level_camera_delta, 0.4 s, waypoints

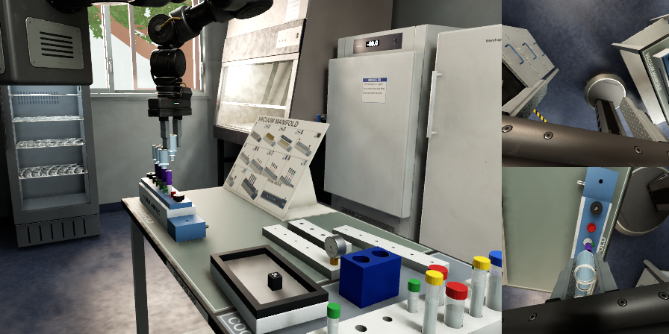R -212 146 1048, 1 100 0, -60 0 -80, 27. L -722 -90 1264, 0 100 0, 96 0 -29, 110. Base. Camera 362, 0 20 98, 100 0 0

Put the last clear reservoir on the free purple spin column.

R482520509500500500492 L501500500 B500500500
